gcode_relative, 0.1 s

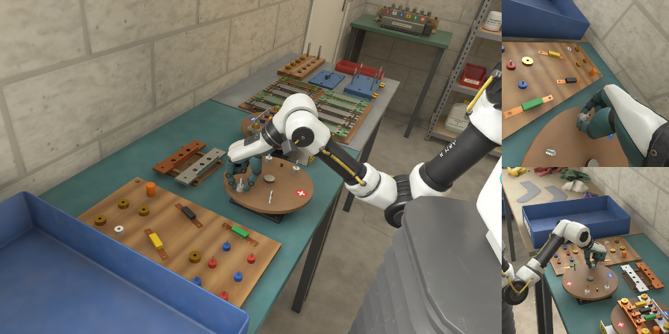R 459 -268 63, 0 0 -100, 100 8 0, 5, tips 16 33 124, 16 60 125, 6 45 63, -10 43 56, -22 42 51. Base. Camera 401 437 598, 5 -83 -56, -98 -14 12

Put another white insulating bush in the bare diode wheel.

G91 G1 X0.0 Y0.0 Z0.5 A0.0 B0.0 C0.0 S0.0
M100 (thumb) -0.9 -4.6 1.2
M100 (index) -0.7 4.1 1.5
